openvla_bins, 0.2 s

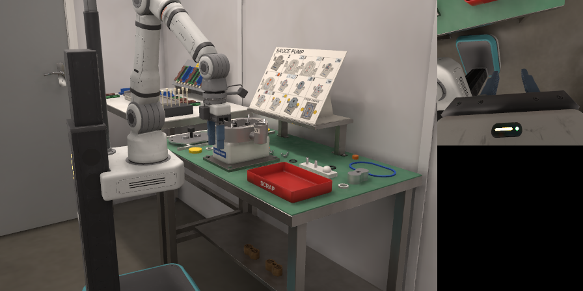R -8 -7 1297, 2 96 27, 43 23 -87, 47. Base. Camera 529, -2 -96 -27

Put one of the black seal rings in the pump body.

164 128 153 128 104 122 109 128 128 128
